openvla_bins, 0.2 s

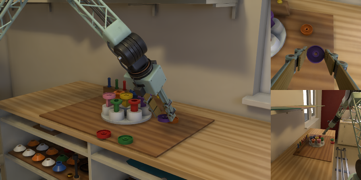R 112 92 1307, 38 67 64, 77 15 -62, 58. Base. Camera 1423, 0 -96 -27

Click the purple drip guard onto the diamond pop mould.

116 106 153 128 128 128 70 128 128 128
